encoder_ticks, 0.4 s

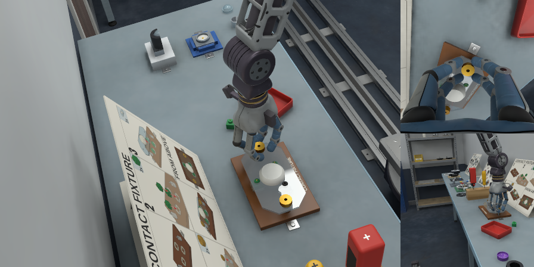R joints -13 65 89 1 26 167, 732 136 48, 0 0 -100, -90 -43 0, 14, tips 18 -15 147, 18 15 147, -18 16 147, -18 -15 147. Torso joints 595. Base. Camera 940 869 924, -8 -68 -72, -95 28 -16
1901,2786,3063,2055,2343,3944,14,18,-15,147,18,15,147,-18,16,147,-18,-15,147,595,0,0,2048

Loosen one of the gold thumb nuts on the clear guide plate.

1903,2784,3064,2054,2346,3944,0,18,-8,146,18,7,147,-18,9,146,-18,-8,146,595,0,0,2048
